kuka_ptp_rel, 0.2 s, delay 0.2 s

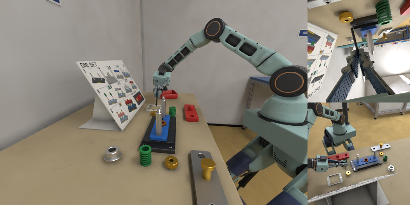R joints 53 50 8 78 50 98 41, 501 -187 112, 26 91 -33, -97 25 -7, 4. Torso joints 253. Base. Camera 565 467 272, -7 -95 -30, -100 7 -1

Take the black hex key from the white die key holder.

PTP_REL {A1 0.28, A2 0.59, A3 0.38, A4 0.12, A5 0.21, A6 0.05, A7 -1.88}
GRIP(0.2)
